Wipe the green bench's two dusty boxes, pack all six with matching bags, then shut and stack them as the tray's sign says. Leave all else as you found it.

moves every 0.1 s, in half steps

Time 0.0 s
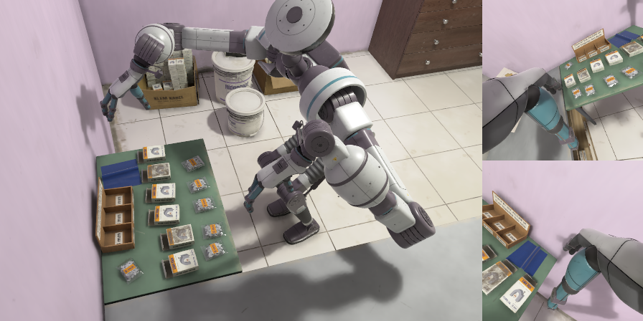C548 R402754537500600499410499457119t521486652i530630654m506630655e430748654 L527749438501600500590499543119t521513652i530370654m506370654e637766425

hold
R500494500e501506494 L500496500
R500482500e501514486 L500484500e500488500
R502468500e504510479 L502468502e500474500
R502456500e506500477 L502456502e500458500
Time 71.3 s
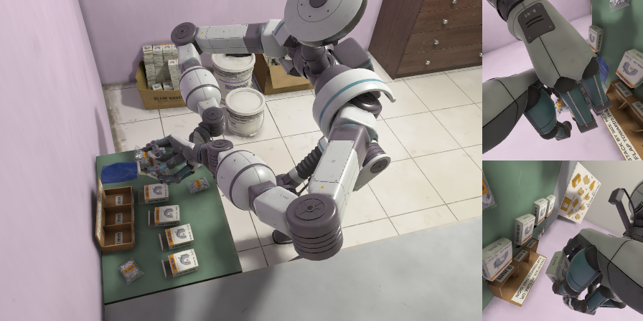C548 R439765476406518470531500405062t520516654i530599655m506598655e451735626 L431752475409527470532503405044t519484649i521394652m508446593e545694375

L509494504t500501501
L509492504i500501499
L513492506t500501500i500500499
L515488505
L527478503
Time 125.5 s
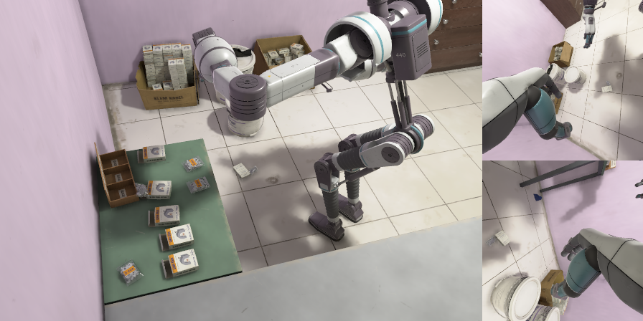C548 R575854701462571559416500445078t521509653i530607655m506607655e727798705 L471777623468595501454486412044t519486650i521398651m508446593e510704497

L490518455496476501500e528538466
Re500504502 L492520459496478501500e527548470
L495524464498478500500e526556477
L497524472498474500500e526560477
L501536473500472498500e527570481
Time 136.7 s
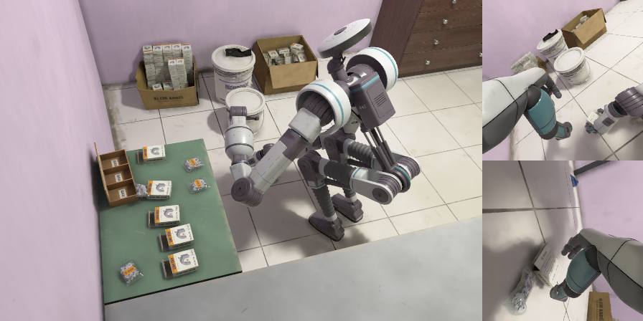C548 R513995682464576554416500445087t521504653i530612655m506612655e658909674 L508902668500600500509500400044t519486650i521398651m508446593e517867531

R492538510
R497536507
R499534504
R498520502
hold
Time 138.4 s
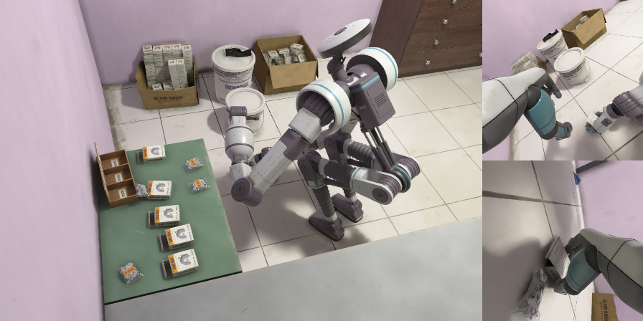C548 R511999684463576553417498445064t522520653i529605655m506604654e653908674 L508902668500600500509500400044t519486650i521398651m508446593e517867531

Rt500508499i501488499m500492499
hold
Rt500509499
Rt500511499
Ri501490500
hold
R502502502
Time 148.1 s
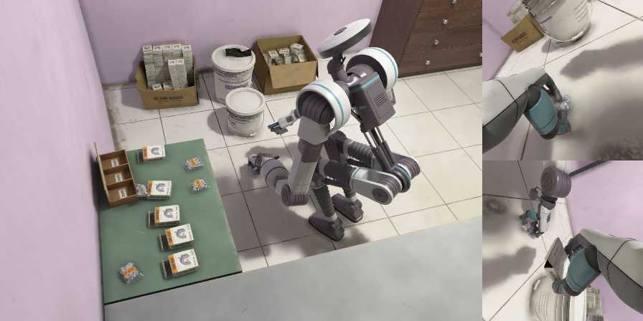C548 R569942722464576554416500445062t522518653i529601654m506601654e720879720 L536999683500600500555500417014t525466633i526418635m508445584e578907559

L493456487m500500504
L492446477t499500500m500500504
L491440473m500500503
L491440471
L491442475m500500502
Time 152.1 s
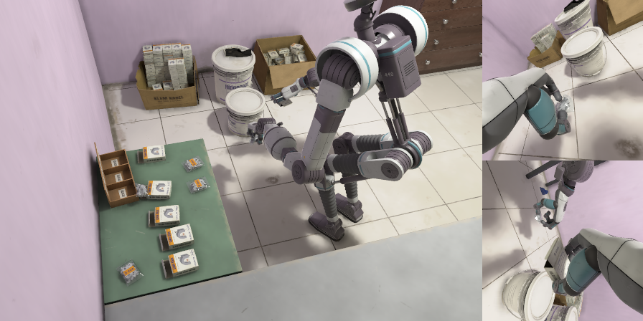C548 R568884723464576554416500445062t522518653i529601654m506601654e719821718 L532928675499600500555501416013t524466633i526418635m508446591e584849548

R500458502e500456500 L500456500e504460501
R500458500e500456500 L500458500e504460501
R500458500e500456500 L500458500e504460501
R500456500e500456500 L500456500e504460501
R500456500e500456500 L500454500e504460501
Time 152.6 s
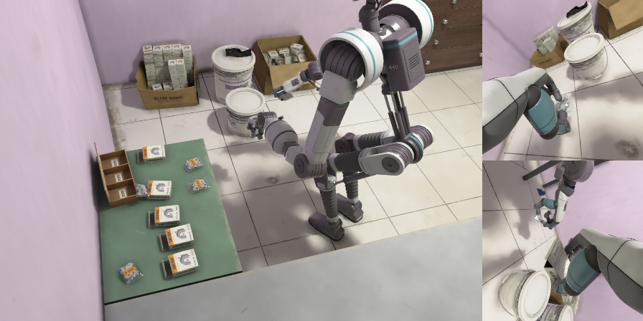C548 R568873723464576554416500445062t522518653i529601654m506601654e719810718 L532917675499600500555501417013t524466633i526418635m508446591e585838549

R500456500e500456500 L500456500e504460501
R502458500e500456500 L502458500e506460501
R500456500e500456500 L502458500e506460501
R500456500e500456500 L502456500e506460501
R500462500e500456500 L500460498e507460503
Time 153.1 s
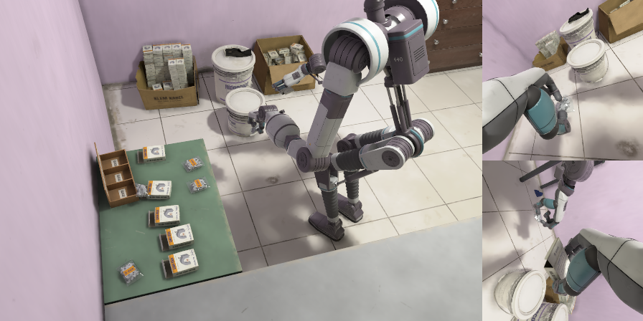C548 R568862723464576554416500445062t522518653i529601654m506601654e719799718 L532906675499600500555501416013t524466633i526418635m508446591e586828549

R502470498e500458498 L502468498500500498500e507458505
R502478498e499466496 L502478498e507466505
R502486498e499480496 L502488498e507480503
R502496500 L502496498e506494501
L502496500
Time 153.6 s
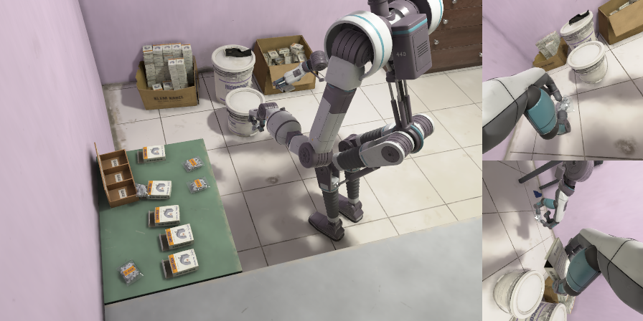C548 R569859722464576554416500445062t522518653i529601654m506601654e719792717 L533902675500600500555500416013t524466633i526418635m508446591e588821549

R500498500
hold
hold
hold
hold
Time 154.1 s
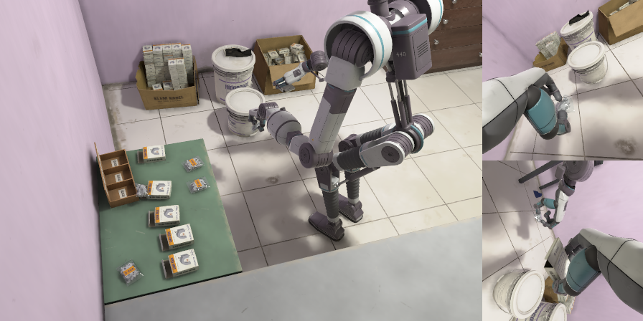C548 R569859722464576554416500445062t522518653i529601654m506601654e720792717 L533902675500600500555500416013t524466633i526418635m508446591e588821549

hold
hold
hold
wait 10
Rt500512499i501493500m500494499
hold
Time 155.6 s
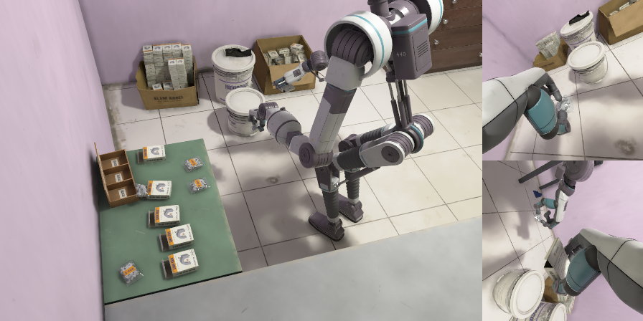C548 R569859722464576554416500445062t522518653i529601654m506601654e720792717 L533902675500600500555500416013t524466633i526418635m508446591e588821549

hold
hold
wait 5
R502464502498498498500 L498466498509502494500
R505424503495498495500 L497430496520506486500
R505392505493496495500 L493400493529508480500
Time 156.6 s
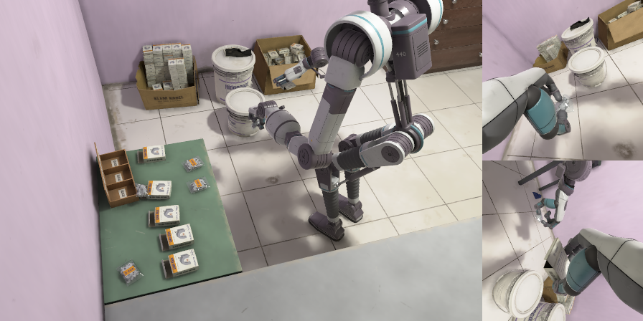C548 R569852723465577553417500444062t522518653i530601655m506601654e720788721 L533895675503600506554504416013t524466633i526418634m508446591e585820545

R506388501493496493500 L496394491532508478500
R507384505493496493500 L496388491534508475500
R507382505493496493500 L499386494536508475500
R507382505493496493500 L499388496536508475500
R507382505491496494500 L504390497536508475500
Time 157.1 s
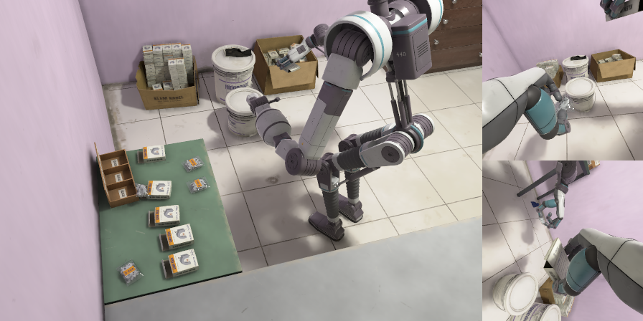C548 R571823723467582547419501441062t522518653i530601655m506601654e720774734 L533867675523591533550518415013t524466633i526418634m508446591e569811527

R505382505491494494500 L509392496536508475500
R507382505493494495500 L516394497536508475500
R507382503493496495500 L520396500536508475500
R507380505493496493500 L525398501536508475500e440450464
R505380505493496493500 L531400504536510475500e467466474
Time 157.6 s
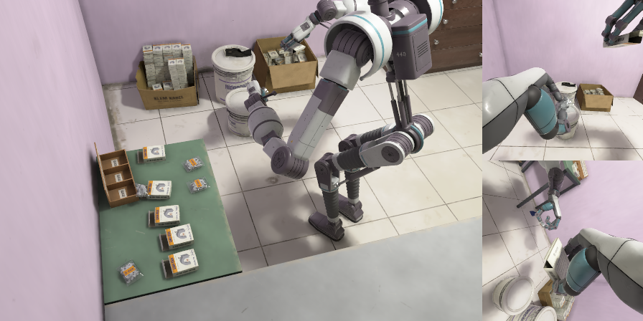C548 R573794724469586540422500438062t522518653i530601655m506601654e718760744 L538840676542571556550533420013t524466633i526418634m508446591e554798515

R505382505493496493500 L536402506534510475500e510496488
R505382505491496494500 L540400509536508475500e553528502
R507384505491496494500 L549404509536508475500e586550512
R507394505493496495500 L553404512536508475500
R505410503495496495500 L556406514536508475500
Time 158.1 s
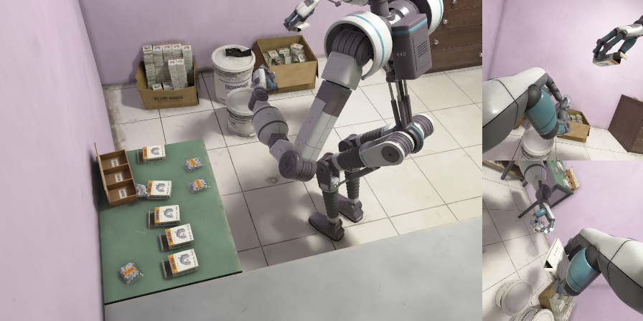C548 R575765725471590534424500435062t522518653i530601655m506601654e713748752 L549814678558542569552545428013t524466633i526418634m508446591e565803515

R502448502 L559408513536508475500
R498478502 L562410515536508475500
L564410516536510477500
L564410516534510477500e586540555
L564410516534508477500e582534558
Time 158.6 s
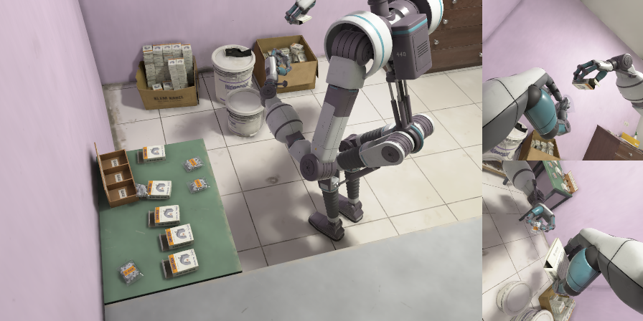C548 R575758725473591532425500434062t522518653i530601655m506601654e710745753 L565790682569508572558554439013t524466633i526418634m508446591e588815527

L564410516534508475500e585530561
L563412519536508475500e588528569
L563412519534508477500e587524573
L556420516531508480500e580518568
L547434513525506483500e568512558
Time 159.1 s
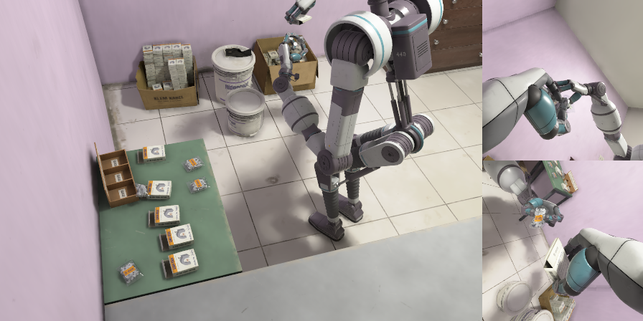C548 R575758725473591532425501434062t522518653i530601655m506601654e710745753 L581766686571474565565558452013t524466633i526418634m508446591e609821543

L528462507516504489500
L511486502
hold
hold
hold
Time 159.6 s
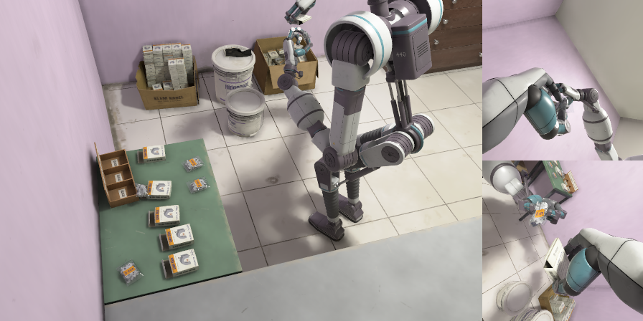C548 R575758725473591532425501434062t522518653i530601655m506601654e710745753 L584761687571466562567558455013t524466633i526418634m508446591e614822548

hold
hold
Rt501513499i499493499
hold
L491498496499500504500
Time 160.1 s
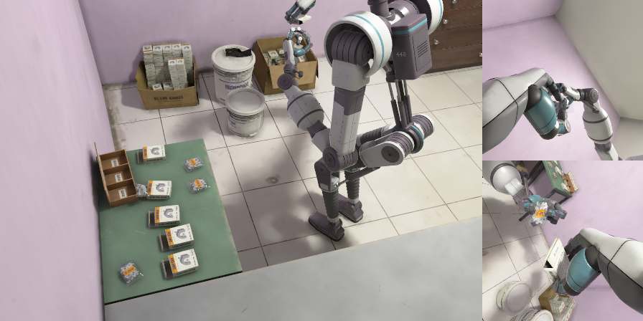C548 R575758725473591532425500434062t522518653i529601654m506601654e710745753 L584761687571466562567558455013t524466633i526418634m508446591e614822548

L473496485497502517500
L454494474495504527500
L440494464492506534500
L438494463491508536500e366480458
L438492463491508538500e366472460
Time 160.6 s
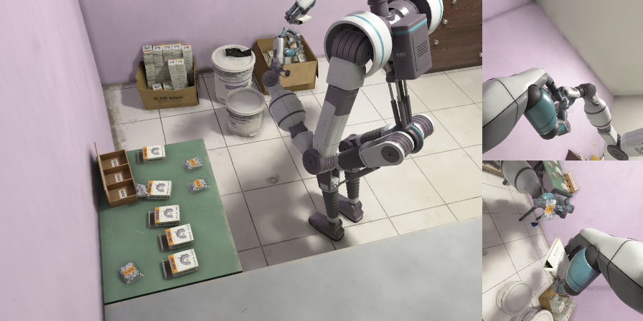C548 R575758725473591532425500434062t522518653i529601654m506601654e710745753 L574761680579486560551569449013t524466633i526418634m508446591e592820541

R502500500 L438492465493508538500e375466464
L441492466493506538500e387462470
L441494468491506538500
L443492470491508538500
L444492472491508540500
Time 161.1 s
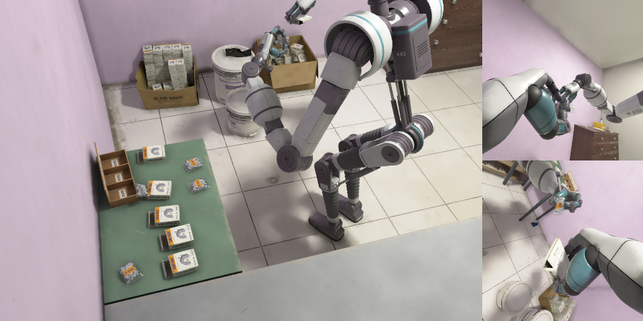C548 R575758725473591532425500434062t522518653i529601654m506601654e710745753 L557760671581521554519578441013t524466633i526418634m508446591e563810533

L447492475493508538500
L447492477493506538500
L450492481491506538500
L452490483491506538500
L454492482491508538500
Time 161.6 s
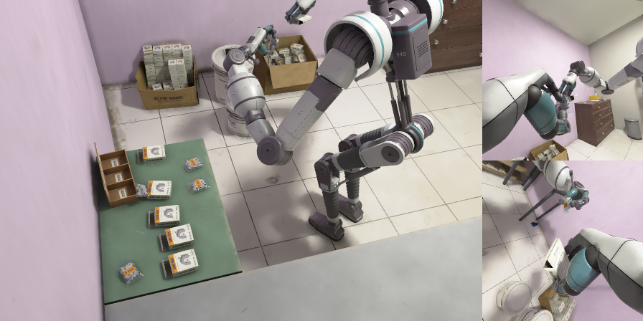C548 R575758725473591532425501434062t522518653i529601654m506601654e710745753 L544760665572551547490575435013t524466633i526418634m508446591e541798530

L454492484491508538500
L455492486491506538500e430438495
L455492486491506538500e434438494
L457494486491508540500
L457494486491508540500
